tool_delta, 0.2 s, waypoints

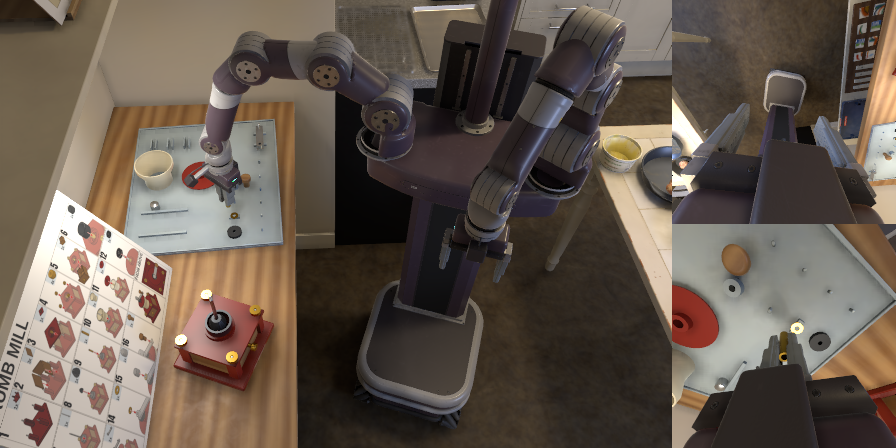R -295 1220 1061, -1 100 1, 78 1 -62, 13. L 265 956 655, 0 100 0, -95 0 30, 94. Base. Camera 1292, 0 78 62, 100 0 0

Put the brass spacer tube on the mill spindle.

R411564499499499470487 L501500500500500500500 B500500500
